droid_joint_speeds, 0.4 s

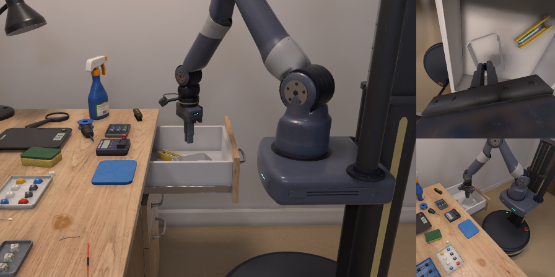R joints 43 49 97 0 35 -68, 369 -286 146, 0 0 -100, 42 -91 0, 9. Torso joints 421. Camera 366 1053 683, -4 -93 -37, -100 4 1

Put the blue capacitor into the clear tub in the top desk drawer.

[0.02, 0.19, -0.04, 0.00, -0.15, -0.01, 0.94, 0.000]
